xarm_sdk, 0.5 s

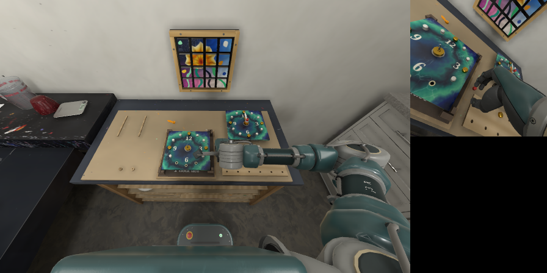R 425 -63 879, 0 1 -100, 100 0 0, 28, tips 15 25 125, 23 68 125, 6 68 125, -10 40 66, -21 39 60. Base. Head 0 54. Camera 126 -3 1441, 59 0 -81, 0 -100 0
arm.set_servo_cartesian([424.9, -63.4, 879.3, -179.9, -0.4, 90.0])
arm.set_gripper_position(250)
arm.move_thumb(15.5, 25.2, 124.8)
arm.move_index(23.4, 68.5, 125.3)
arm.move_middle(5.9, 68.3, 124.9)
arm.move_ring(-9.9, 40.4, 66.2)
arm.move_little(-21.2, 38.8, 59.6)
base.move(0.0, 0.0, 0.0)
head.move(0.1, 54.0)

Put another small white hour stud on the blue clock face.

arm.set_servo_cartesian([422.9, -152.4, 856.5, -179.7, -0.3, 90.0])
arm.set_gripper_position(253)
arm.move_thumb(15.5, 24.5, 124.4)
arm.move_index(23.3, 68.4, 125.3)
arm.move_middle(6.3, 68.8, 124.9)
arm.move_ring(-9.9, 40.5, 66.3)
arm.move_little(-20.9, 38.8, 59.6)
base.move(0.0, 0.1, 0.0)
head.move(0.1, 53.9)
